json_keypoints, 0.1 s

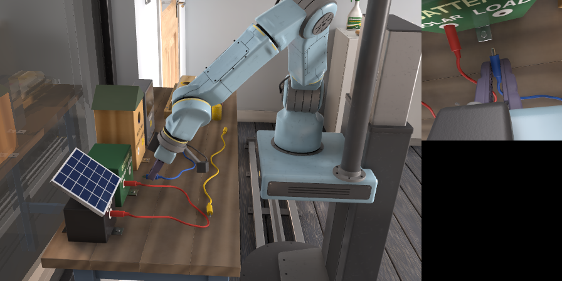R 456 376 51, 47 1 -88, 1 -100 0, 11. Base. Camera 287 1250 553, 4 -90 -43, -100 -5 2
{"arm": {"points": [399.6, 375.6, 157.0, 456.0, 391.9, 51.2, 456.3, 360.8, 51.1]}, "base": [0.0, 0.0, 0.000]}

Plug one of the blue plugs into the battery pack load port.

{"arm": {"points": [403.9, 371.3, 158.0, 460.3, 382.1, 52.2, 460.5, 362.0, 52.1]}}
